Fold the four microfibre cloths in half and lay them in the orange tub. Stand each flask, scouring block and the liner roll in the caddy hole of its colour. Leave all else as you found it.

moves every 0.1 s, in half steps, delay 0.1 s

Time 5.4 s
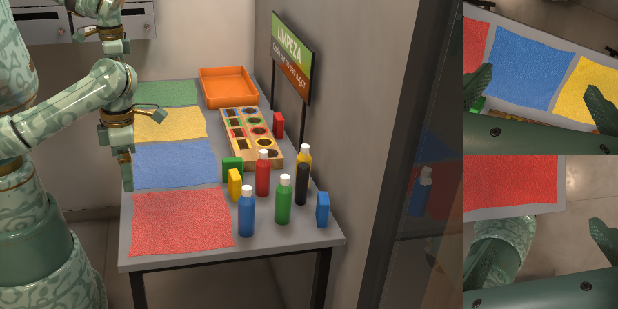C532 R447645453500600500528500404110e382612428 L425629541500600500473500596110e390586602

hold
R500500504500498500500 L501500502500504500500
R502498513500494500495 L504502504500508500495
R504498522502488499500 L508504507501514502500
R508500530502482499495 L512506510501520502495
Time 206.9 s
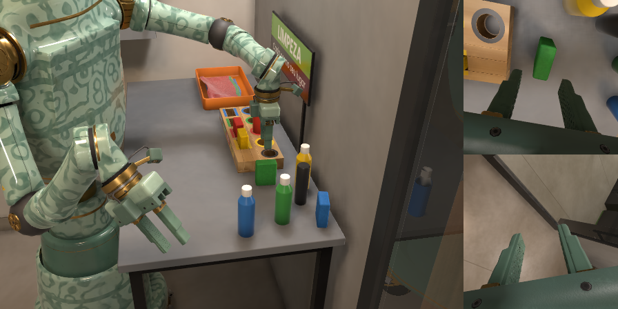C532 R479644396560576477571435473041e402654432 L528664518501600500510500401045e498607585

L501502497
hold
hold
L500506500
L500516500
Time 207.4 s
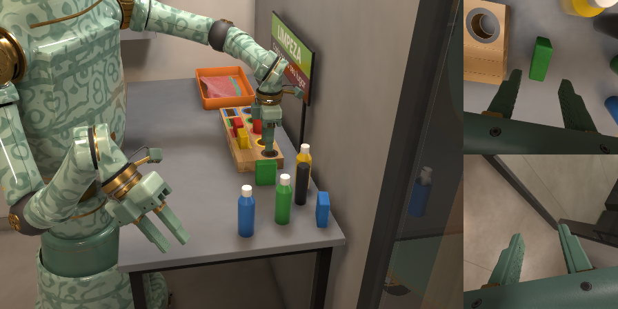C532 R479644396560576477571435473041e402654432 L528665518500600500510500401045e498608583

L500526500
L500536500
L500544500
L498546501
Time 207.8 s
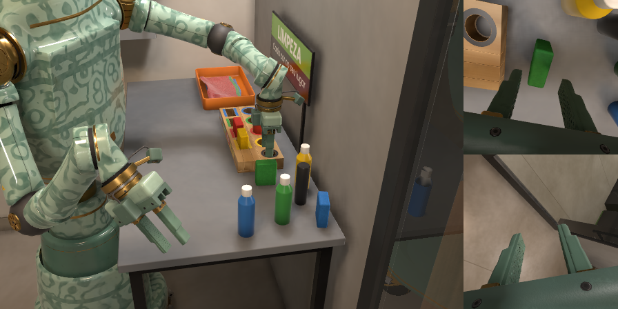C532 R479644396560576477571435473041e402654432 L528671517500600500510500401045e497611582

L500544500
L500538500
L500528500
L500518500
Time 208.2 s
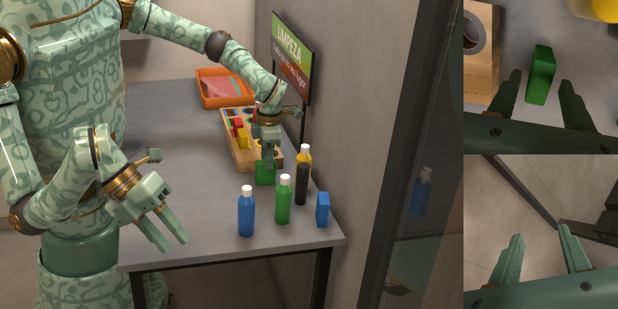C532 R479644396560576477571435473041e402654432 L528680517500600500510500401045e495616581

L498510501
hold
hold
hold
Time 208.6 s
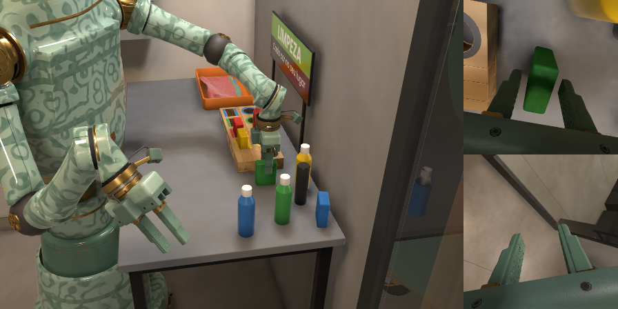C532 R479644396560576477571435473041e402654432 L528683517500600500510500401045e494617580

L500498500502500499497
hold
L500500500500500500497
hold
L498498501499500498497
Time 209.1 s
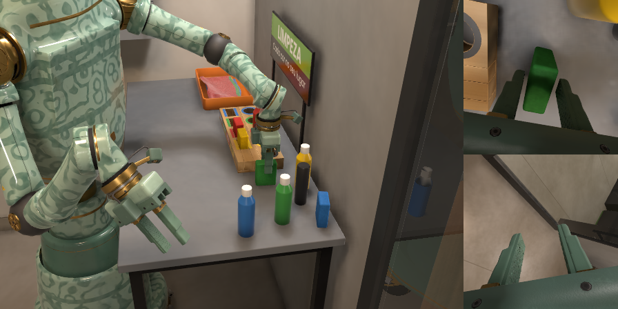C532 R479644396560576477571435473041e402654432 L528683517500600500510500401039e494617580

L500498500
L500500500500500500497
hold
L498498501500500500497
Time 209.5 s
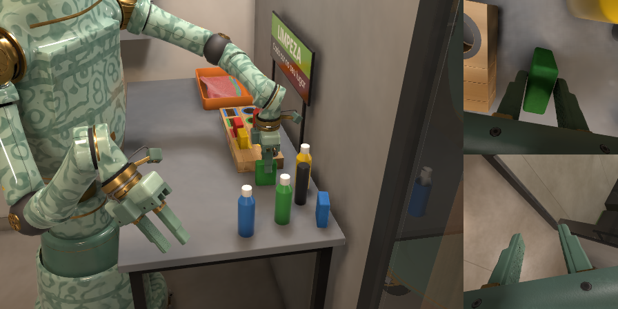C532 R479644396560576477571435473041e402654432 L528683517501600500510500401033e494617580

hold
L500498500500500500497
L500500500
L500500500500500500497
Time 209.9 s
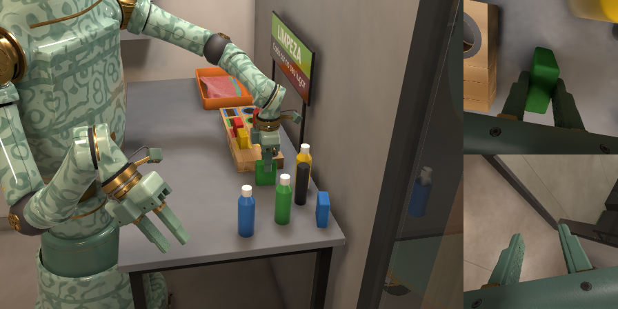C532 R479644396560576477571435473041e402654432 L528683517501600500510500401027e494617580

hold
L498500501500500500497
hold
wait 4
L500486500
